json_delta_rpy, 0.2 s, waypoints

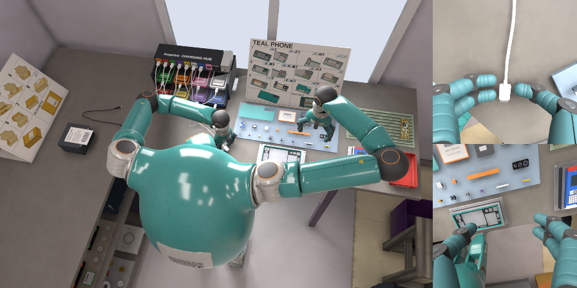R 329 -370 194, -1 0 -100, -19 -98 0, 85, tips 0 -51 146, 12 50 147, -12 50 147. L 306 -12 1, -3 -1 -100, 79 -61 -2, 22, tips 0 20 130, 12 -19 131, -12 -19 131. Base. Camera -357 -240 1348, 44 18 -88, 21 -97 -9

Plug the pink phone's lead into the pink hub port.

{"right": {"position": {"x": -0.3, "y": 0.9, "z": -0.5}, "rotation": {"roll": 0.1, "pitch": 0.0, "yaw": 0.0}, "thumb": {"thumb_x": 0.0, "thumb_y": 0.2, "thumb_z": -0.6}, "index": {"index_x": 0.0, "index_y": 0.6, "index_z": -0.4}, "middle": {"middle_x": 0.0, "middle_y": -0.4, "middle_z": 0.0}}, "left": {"position": {"x": 0.3, "y": -0.2, "z": -0.3}, "rotation": {"roll": -0.6, "pitch": 1.5, "yaw": 0.5}, "grip": 0.16, "thumb": {"thumb_x": 0.0, "thumb_y": -1.0, "thumb_z": 0.0}, "index": {"index_x": 0.0, "index_y": 0.7, "index_z": -0.4}, "middle": {"middle_x": 0.0, "middle_y": 1.0, "middle_z": 0.0}}, "base": {"forward": 0.0, "left": 0.4, "turn_left": 0.0}}
